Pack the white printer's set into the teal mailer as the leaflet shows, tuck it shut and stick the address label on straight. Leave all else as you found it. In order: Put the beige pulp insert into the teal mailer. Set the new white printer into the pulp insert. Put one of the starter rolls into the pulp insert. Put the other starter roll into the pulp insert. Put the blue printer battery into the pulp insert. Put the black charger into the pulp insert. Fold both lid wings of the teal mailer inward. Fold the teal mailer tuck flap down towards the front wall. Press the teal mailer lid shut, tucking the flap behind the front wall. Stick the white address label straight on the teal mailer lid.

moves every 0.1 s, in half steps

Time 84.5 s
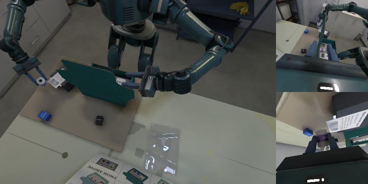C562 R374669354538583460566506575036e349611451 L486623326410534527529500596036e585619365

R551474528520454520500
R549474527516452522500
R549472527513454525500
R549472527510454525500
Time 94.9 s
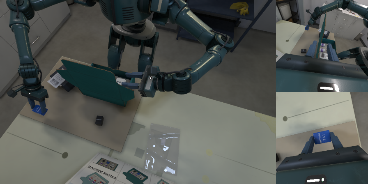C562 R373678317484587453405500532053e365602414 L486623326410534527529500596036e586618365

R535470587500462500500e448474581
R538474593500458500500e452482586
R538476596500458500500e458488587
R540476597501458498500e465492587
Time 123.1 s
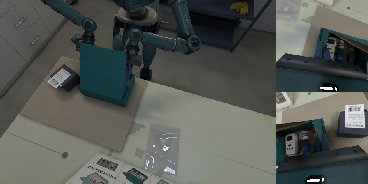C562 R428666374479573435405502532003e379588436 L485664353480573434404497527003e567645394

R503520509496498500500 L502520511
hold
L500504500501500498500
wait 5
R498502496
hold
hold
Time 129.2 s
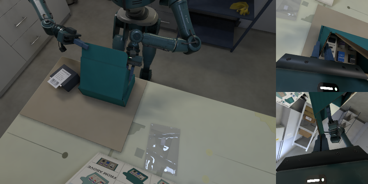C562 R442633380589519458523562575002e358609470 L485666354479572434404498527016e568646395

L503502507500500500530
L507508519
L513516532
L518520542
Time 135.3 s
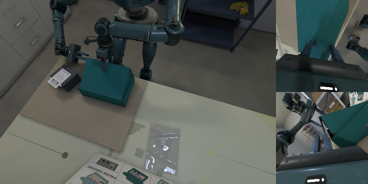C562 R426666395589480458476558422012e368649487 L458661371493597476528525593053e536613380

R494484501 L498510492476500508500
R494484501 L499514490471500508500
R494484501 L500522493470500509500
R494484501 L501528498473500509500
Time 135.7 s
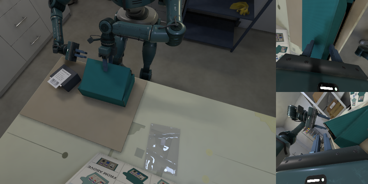C562 R425662396589480458476558422012e367647489 L458664371487590458526544586051e538614380

R494484501 L502530501474500507500
R494486501 L502530501476498508507
R493486500 L501530503478500508500
R493484500 L502526504485500505500
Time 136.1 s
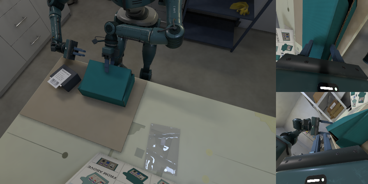C562 R424659396589480458476558422012e366645490 L458670372483581445524558578059e539618380

R493484503 L504520505503500499500
R493484503 L503514507522500492512
R494486501 L503514509527500491500
R494484501 L503516514524500492500
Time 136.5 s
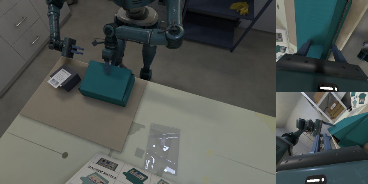C562 R423656396589480458476558422012e364643491 L459673374486588454526548584071e539619381

R493484503 L505524515518500495500
R493484503 L504530512
R493484503 L502532508
R494484501 L501528506
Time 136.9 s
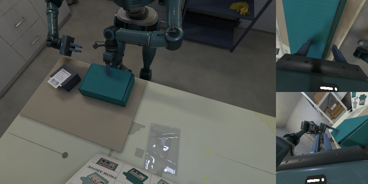C562 R421652397589480458476558422012e363641492 L459679376488591461527541587071e539622381

R494484501 L501520503
R493486503 L502514501
R496492502
L500504500
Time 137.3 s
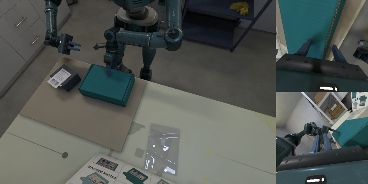C562 R420650397589480458476558422012e363639492 L460681376488591461527541587071e539623381

hold
hold
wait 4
R498506499506492509531 L500494500
R497512498511484519500 L500480500
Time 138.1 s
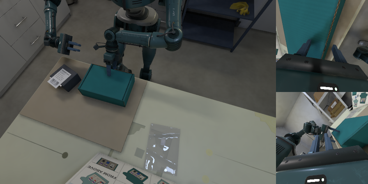C562 R420651397591485462477559423022e362639492 L460680377488591461527541587071e539623381

R495514497516476527500 L503450499502500501500
R494518498523472531500 L508426503503502502460
R492520497525470535500 L525436509512506508460
R491520499525470535500 L546460518520510513460
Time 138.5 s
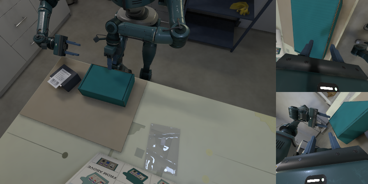C562 R419655397598513482478565428043e361635483 L463667378483593467528537589053e544617380

R491518499525470535500e501480439 L558478521524514515460
R489518498525468535500e506480435 L560484525527516517460
R489516498523468534500 L561486527526516519461
R488516500523470534500 L562486526526514519500
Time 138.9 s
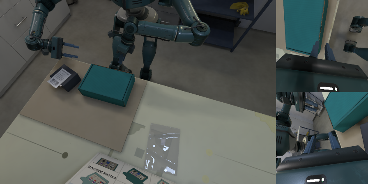C562 R416659396592539510476572435043e362631469 L477663383467594487534524591017e566618384

R487516501523470534500 L562486526529514518500
R486518500523468534500 L562484526529516518500
R487516499523468534500 L562484526527516517500
R486514500524468537500 L564484527527516517500
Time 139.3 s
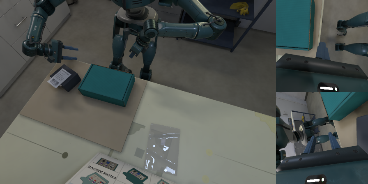C562 R413662396573557538471576441043e367628453 L490660389455589510542511590000e587619394

R484514499522468536500e534466432 L564482527527516520500
R484514499522470533500e536454430 L563482524526516519500
R487510499519474529500e535456442 L554484520524512515500
R489506498514480523500e531458451 L540486516518510512500
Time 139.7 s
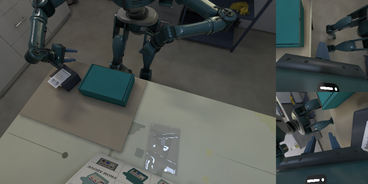C562 R409665396548564560465577447043e375620439 L503656394446578530550501587000e600618406

R491504499509490513500e518470476 L521492509510506506500
R496500500
hold
L500500500
hold
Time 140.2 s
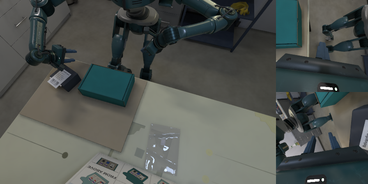C562 R408665396544564563463577448043e377616436 L505655394445577533552500586000e602617408

hold
B504499500
B513496499
B525492499
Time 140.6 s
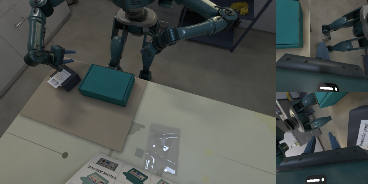C562 R407665393544564563463577447043e376616434 L503655392445577533552500586000e601617406

B537488499
L498502499 B548485498
B555482498
B558481498
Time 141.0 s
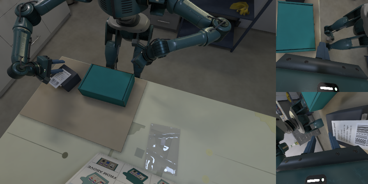C562 R393665375545564563463577448043e364616418 L490655373445577533552500585000e589617389

B557481498
B554483498
R502500501 B548485498
B539488499
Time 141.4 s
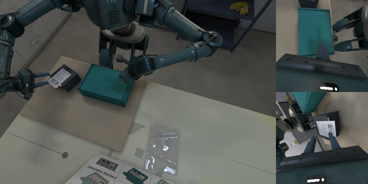C562 R379665356545564562463577448043e350616398 L475656353445577534553500585000e575617368

B528491499
B515495499
hold
hold
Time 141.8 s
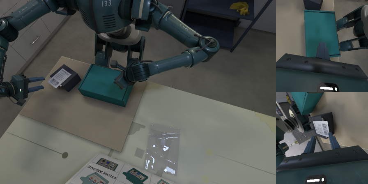C562 R376665351545564562463577448043e345616391 L472656348446577534553500585000e570617361

hold
hold
hold
hold
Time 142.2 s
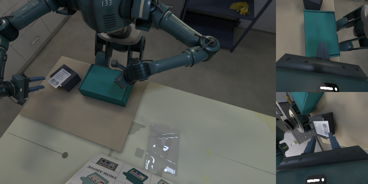C562 R376665351545564562463577448043e345616391 L472655348445577534553500585000e570617361

R503524509500498500500e498498503
R509548520e494504510
R513550525499498502500
R514540523
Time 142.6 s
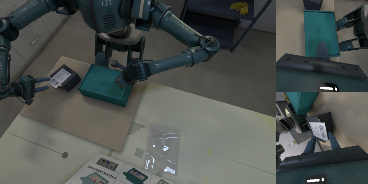C562 R378674355544564563463576447043e344617393 L472655348445577534553500585000e570617361

R515530521
R515524521
R510514514
hold
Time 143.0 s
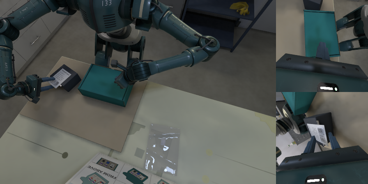C562 R380678359544565563463576447043e342619395 L472655348445577534553500585000e570617361

hold
R500500500500500500471
hold
hold
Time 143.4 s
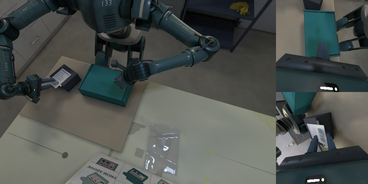C562 R380678359544565563463576447028e342619395 L472655348445577534553500585000e570617361

hold
hold
hold
R502500504
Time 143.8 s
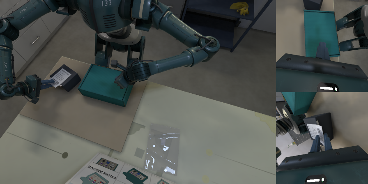C562 R380678358544565562462576447014e342619395 L472655348445577534553500585000e570617361

R502494504
R502486504
R502482504
R501482503
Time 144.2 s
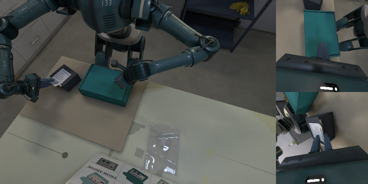C562 R380675359544565563463576447014e342618396 L472655348445577534553500585000e570617361

hold
hold
R501500498501500498486
hold
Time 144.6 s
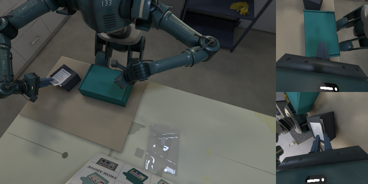C562 R380674359544564563463577447013e342617396 L472655348445577534553500585000e570617361

R500500500500500500500
hold
hold
hold
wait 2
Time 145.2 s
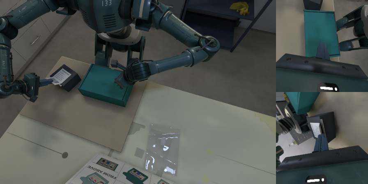C562 R380674359544564563463577447000e342617396 L472655348445577534553500585000e570617361

R501500503
R501500506
hold
hold
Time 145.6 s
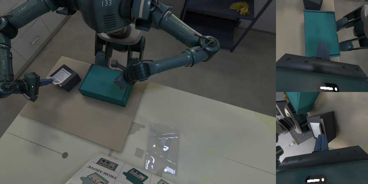C562 R380674360544564563463577447000e341617396 L472655348445577534553500585000e570617361

hold
R502484501506500494500
R503466502514500490500
R505448503521500485500e511488486
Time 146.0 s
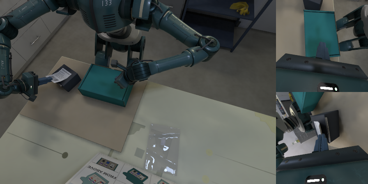C562 R381669360547558567467582453000e342617396 L472655348445577534553500585000e570617361

R505434503524500482500e513466480
R511428505524504482500e513442475
R523432505520508484500e511434483 Le502502501
R544454505513522487500e496454507
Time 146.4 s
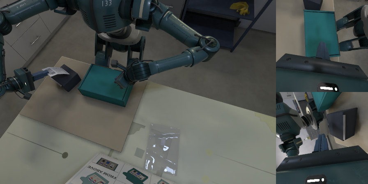C562 R385655361557540572476592468000e344607391 L472655348445577534553500585000e570617361

R568480506508536491500e474480529 Le500498500
R582498505503546495500e464494546
R589506502502550497500e462498552
R590508501502550497500
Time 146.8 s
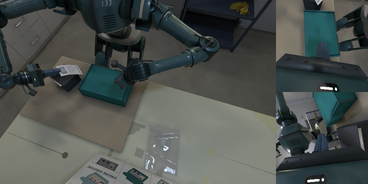C562 R403654362579536550470593480000e338604399 L472655348445577534553500585000e570618361

R589508502500552496500
R589510502499552497500
R587508501499552497500
R585508500499552497500e480510535
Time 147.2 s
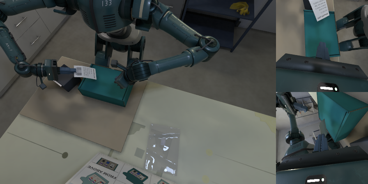C562 R422656363593533518467594493000e332606409 L472655348445577534553500585000e570617361

R585508500499552497500e487510525
R584510502500552496500
R580510502500550496500
R565506502499542497500
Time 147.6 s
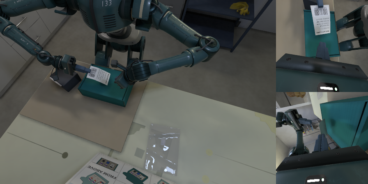C562 R440658364594531484469595505000e331610412 L472655348445577534553500585000e570618361

R551504502500534500500
R529502500500520500500
hold
hold
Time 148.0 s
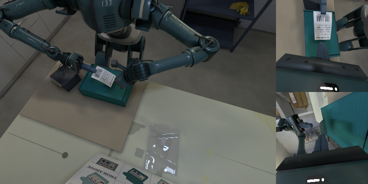C562 R445659364591531473470595509000e332614411 L472655348445577534553500585000e570618361

hold
R499506502
R500516504
R498524506
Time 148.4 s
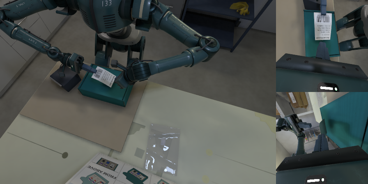C562 R445660365591531473470595509000e332616411 L472655348445577534553500585000e570618361

R497528505 L497502501
R492528505 L486510510498500499500
R490528505 L473522520496500495500
R488526504 L459534531495500492500
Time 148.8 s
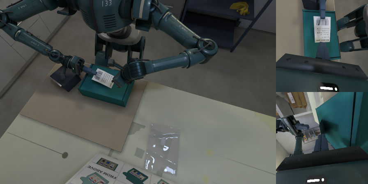C562 R443667366591531473471595509000e331621414 L468659351447579532553500585000e568619359

R488526504 L451540535495500492500
R491528503 L458542532495500492500
R491526503 L469544523496500495500
R492522502 L484544511
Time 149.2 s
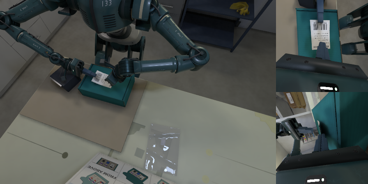C562 R441672366591531473471595509000e331625417 L460668357451582530553500585000e561624353

R494516501 L495542504
L502536501
L500528500
L500518500
